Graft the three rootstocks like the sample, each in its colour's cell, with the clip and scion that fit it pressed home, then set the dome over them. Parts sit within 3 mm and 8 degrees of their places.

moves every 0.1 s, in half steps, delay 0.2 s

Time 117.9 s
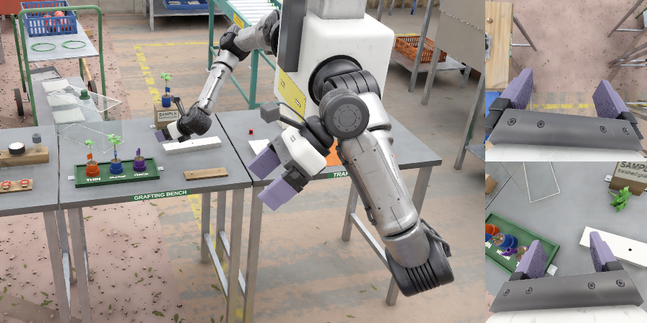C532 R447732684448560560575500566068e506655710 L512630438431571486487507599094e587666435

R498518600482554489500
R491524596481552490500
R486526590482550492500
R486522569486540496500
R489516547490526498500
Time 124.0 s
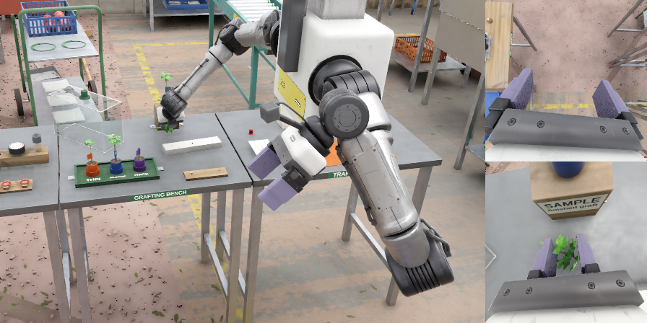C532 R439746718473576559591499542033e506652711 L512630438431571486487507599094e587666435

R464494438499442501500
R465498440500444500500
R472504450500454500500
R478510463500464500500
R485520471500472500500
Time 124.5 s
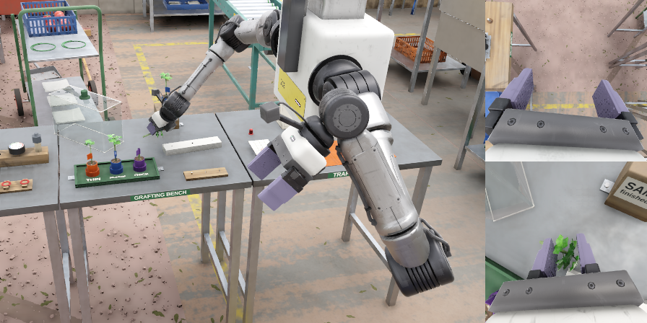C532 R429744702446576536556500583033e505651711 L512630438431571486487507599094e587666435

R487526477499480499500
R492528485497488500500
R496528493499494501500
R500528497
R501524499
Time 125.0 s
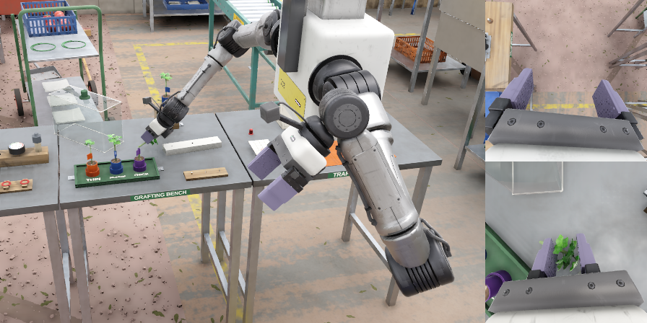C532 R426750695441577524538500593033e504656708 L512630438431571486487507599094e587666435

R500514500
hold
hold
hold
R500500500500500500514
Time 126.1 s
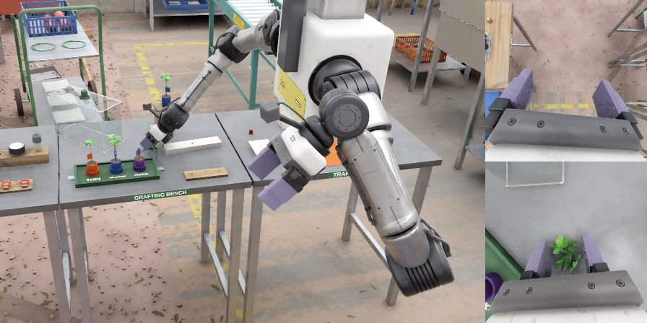C532 R426754695440577524537500593047e504659707 L512630438431571486487507599094e587666435

R506482498
R513464497
R513456497500512497500
R510456496499526496500
R503462495496542493500
R499468499495554491500e481496493
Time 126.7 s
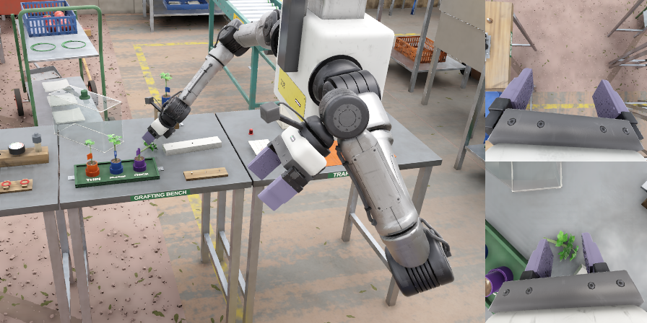C532 R429745694444578529546500589047e505652710 L512631438431571486487507599094e587666435

R497472497493558493500
R496472498493558493500
R497480497492558494500
R497484497492560494500
R499492496490560495500
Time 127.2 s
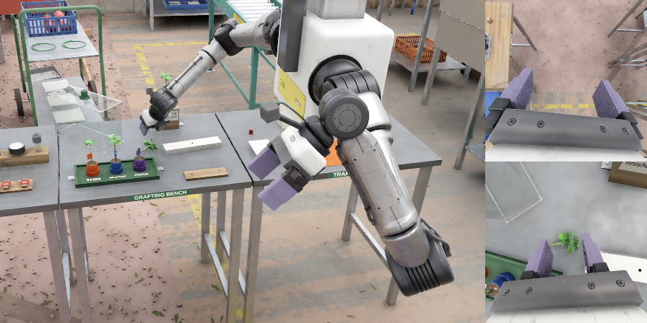C532 R428738694471583547585500553047e500654707 L512630438431571486487507599094e587666435

R498496494492558497500
R496502493490558498500
R496506493492558499500
R498508494492558499500
R496510493490560501500
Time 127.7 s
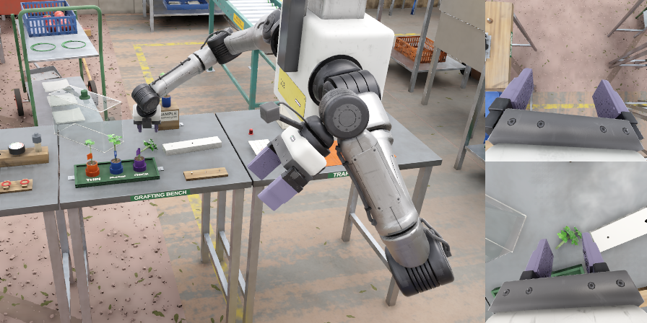C532 R428737692501588547600500499047e494660701 L512630438431571486487507599094e587666435

R495514491490560504500
R495518491491558505500
R495518491491558505500
R495518491493554504500
R493516493494544505500
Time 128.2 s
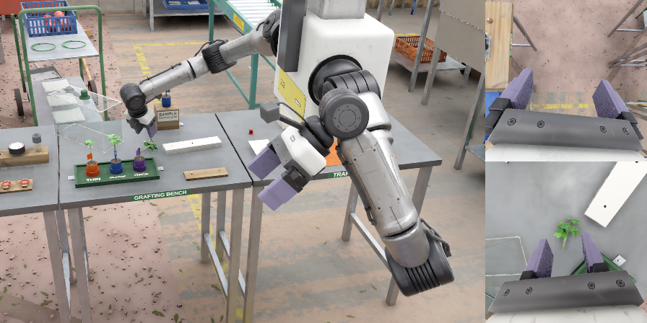C532 R426741690521592532583500445047e490667694 L512630438431571485487507599094e587666435

R495512494496532504500
R499506499499516501500
hold
hold
R496508498492500509470
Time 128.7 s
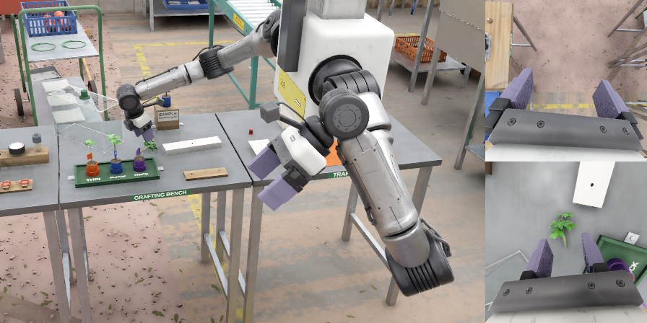C532 R425744689526594523567500426047e488670691 L512630438431571486487507599094e587666435

R490518498483502520500
R489526496474502528500
R483530493468502536500
R482528495468502536500
R483526496473502532500
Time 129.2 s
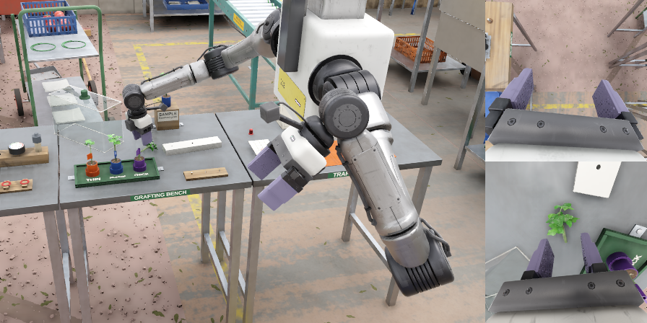C532 R422749687506600505566500425036e494671695 L512630438431571486487507599094e587666435

R489526496480502523500e518508505
R495526497486502515500
R500524500494500508500
R503524500
hold
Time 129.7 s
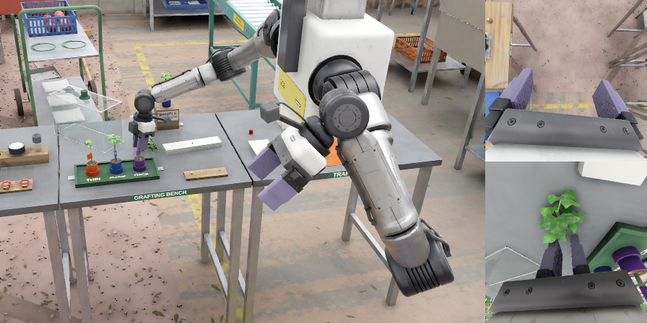C532 R420756687487598489565500424017e499674695 L512630438431571486487507599094e587666435

R500504500
R499500501
hold
R500500500500500500497
hold
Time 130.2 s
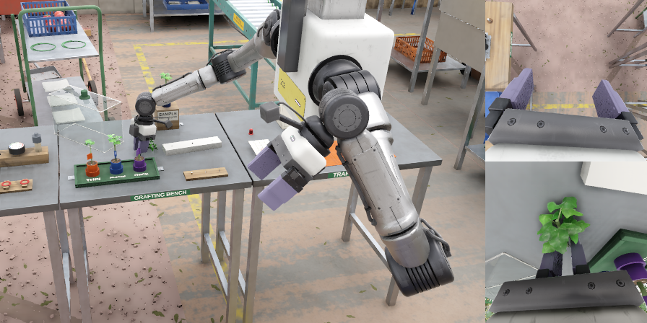C532 R420758687487598489565500424017e499675694 L512630438431571486487507599094e587666435

R500500500500500500497
R500500500500500500497
R500500500500500500497
hold
R500500500500500500497
hold
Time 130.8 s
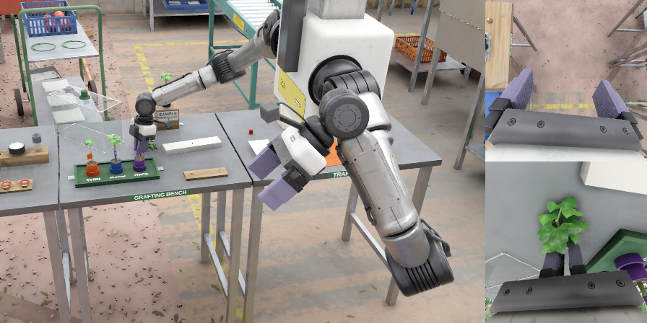C532 R420758687487598489565500424011e499675694 L512630438431571486487507599094e587666435

R500500500500500500497
hold
R500496500
R500480497501498499507
R502462496503494497500
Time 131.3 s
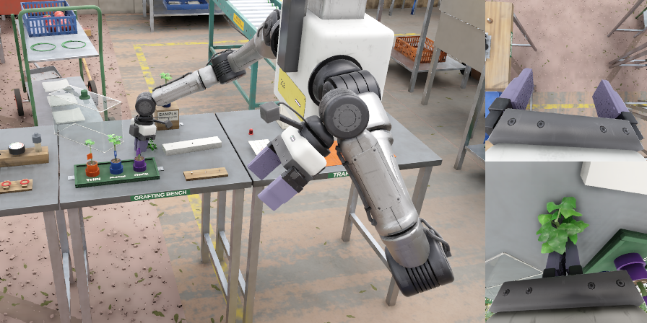C532 R420758687487598489565500424005e499675695 L512630438431571486487507599094e587666435

R503452492506482495500
R508452482509466489500
R509456474515454487500
R510458469519448486500
R510460469522446486500
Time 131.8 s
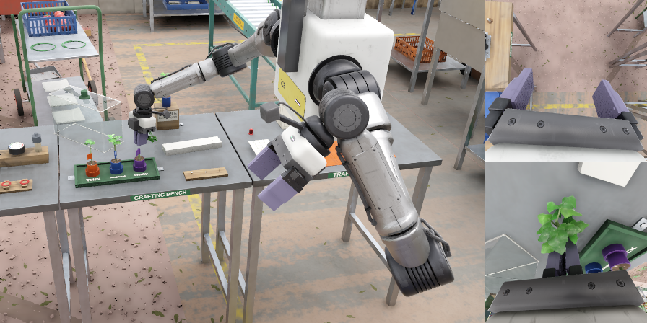C532 R421747684494600493578500438005e498668699 L512631438431571486487507599094e587666435

R509462471523446490500
R507464472523446493500
R507468472524446494500
R506472471524446497500
R506476471524446500500
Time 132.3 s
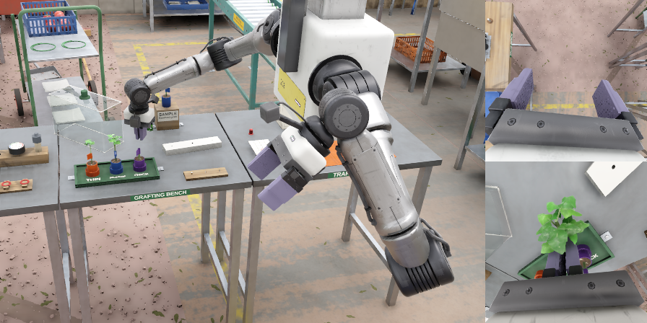C532 R424735675501598517599500490005e494664699 L512630438431571486487507599094e587666435

R505480472524446503500
R503484470524446506500
R502488469522446507500
R502492469522446510500
R502496469520446514500
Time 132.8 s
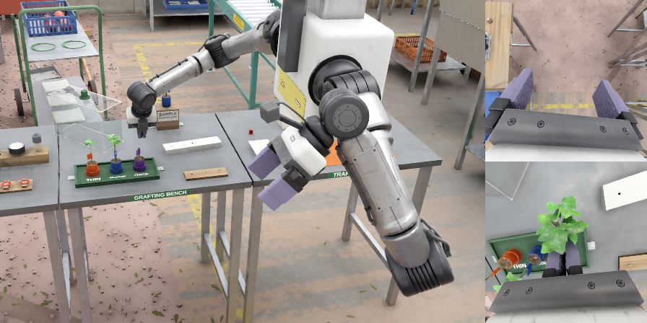C532 R425730668486593535593500536005e492662699 L512630438431571486487507599094e587666435

R501498467519448515500
R499502466517448517500
R499506466515448516500
R499514474510460515500
R498518486506474510500
